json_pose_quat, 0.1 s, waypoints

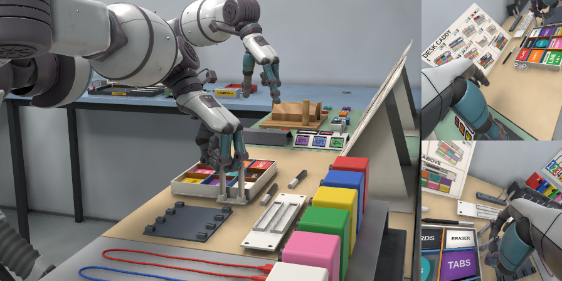R 675 -78 68, 3 -4 -100, 86 -51 5, 0, tips 24 42 133, 30 70 136, 9 56 79. L 634 391 153, 0 0 -100, -81 59 0, 78, tips 21 10 153, 22 -124 154, 9 -54 93. Base. Camera 1042 -1148 406, -33 91 -23, 94 34 -2
{"right": {"position": [0.675, -0.078, 0.068], "rotation": [0.027, 0.869, 0.495, 0.003], "gripper": 0.000, "thumb": [0.024, 0.042, 0.133], "index": [0.030, 0.070, 0.136], "middle": [0.009, 0.056, 0.079]}, "left": {"position": [0.634, 0.391, 0.153], "rotation": [0.002, -0.455, 0.891, -0.001], "gripper": 0.078, "thumb": [0.021, 0.010, 0.153], "index": [0.022, -0.124, 0.154], "middle": [0.009, -0.054, 0.093]}, "base": [0.000, 0.000, 0.000]}

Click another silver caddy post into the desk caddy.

{"right": {"position": [0.675, -0.077, 0.070], "rotation": [0.026, 0.867, 0.497, 0.004], "index": [0.030, 0.071, 0.136], "middle": [0.009, 0.055, 0.079]}, "left": {"position": [0.635, 0.391, 0.155], "gripper": 0.063, "thumb": [0.021, -0.004, 0.153], "index": [0.021, -0.116, 0.155]}, "base": [0.000, -0.001, -0.001]}
